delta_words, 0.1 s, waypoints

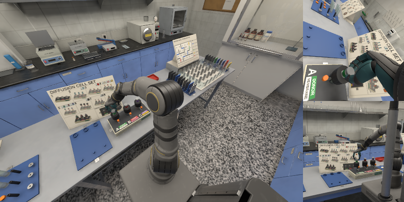R -257 536 413, 0 100 0, -99 0 13, 21, tips 13 20 104, 18 54 105, 4 54 105. Base. Camera 697, 0 73 68, 100 0 0

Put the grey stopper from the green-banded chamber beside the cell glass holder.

R left 2 up 11 near 1 cw 5 close 15t501512497i500492498m500498499 B501499500
